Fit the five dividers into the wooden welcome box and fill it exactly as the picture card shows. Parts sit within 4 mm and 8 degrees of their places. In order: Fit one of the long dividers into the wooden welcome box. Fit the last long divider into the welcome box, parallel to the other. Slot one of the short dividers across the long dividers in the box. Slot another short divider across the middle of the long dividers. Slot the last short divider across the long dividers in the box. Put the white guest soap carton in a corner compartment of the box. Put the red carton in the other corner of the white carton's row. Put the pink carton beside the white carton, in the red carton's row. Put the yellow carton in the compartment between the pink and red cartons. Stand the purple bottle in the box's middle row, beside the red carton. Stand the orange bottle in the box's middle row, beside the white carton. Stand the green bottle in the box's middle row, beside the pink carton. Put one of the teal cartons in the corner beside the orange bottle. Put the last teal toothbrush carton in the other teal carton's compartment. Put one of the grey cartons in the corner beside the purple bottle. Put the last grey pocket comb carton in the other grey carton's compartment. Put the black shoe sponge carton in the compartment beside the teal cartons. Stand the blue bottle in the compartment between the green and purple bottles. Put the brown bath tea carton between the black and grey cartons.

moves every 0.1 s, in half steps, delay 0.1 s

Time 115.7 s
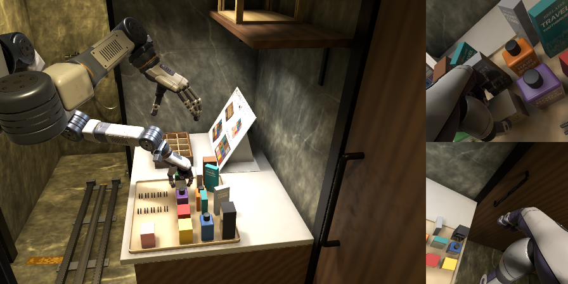C527 R477579447500600500600500494096t515488623i521606624m504606625r487607622l472604602e428546369 L471674498497600499402497480025t515481625i515425626m506456574r490460566l479461560e370625520

Lt500500499i500501500
Lt500496499i500505499m500500499r500500499l500500499
Lt500491498i501510498m500500497r500500497l501500497
Lt501488498i502512498
L500486500m500500497r500500497
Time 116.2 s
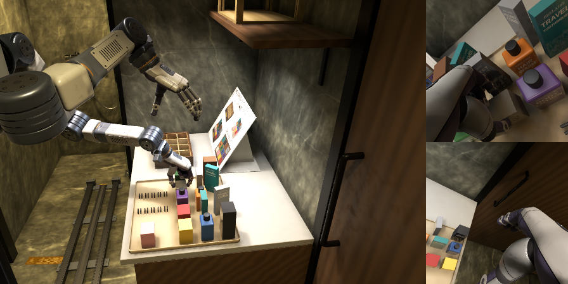C527 R477579447500600500600500494096t515488623i521606624m504606625r487607622l472604602e428546369 L471675498497600499402497480024t515480624i515427625m506456572r490460564l479461558e370625520

L500462500t501488498i501511498m500500497r500500497l501500497
L500432500m500500497r500500497
L500406500m500500497r500500497
L497394512m500500497r500500497l500500498
